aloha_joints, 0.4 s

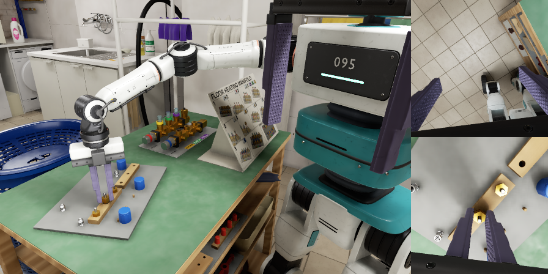R joints 88 35 -112 49 -75 71 -66, 598 -361 845, 0 0 -100, -98 20 0, 20. L joints 116 32 -82 79 -71 115 -127, 474 182 1207, 0 0 -100, 0 -100 0, 128. Torso joints 388. Base. Camera 737 354 1328, -51 -76 -41, -83 55 1
[2.018, 0.550, -1.423, 1.373, -1.244, 2.005, -2.216, 1.00, 1.534, 0.606, -1.959, 0.854, -1.317, 1.247, -1.160, 0.16, 0.388, 0.000, 0.000, 0.000]

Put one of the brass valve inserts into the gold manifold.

[2.019, 0.549, -1.423, 1.372, -1.244, 2.006, -2.217, 1.00, 1.690, 0.807, -2.017, 1.145, -1.340, 1.287, -1.153, 0.11, 0.387, 0.000, 0.000, 0.000]
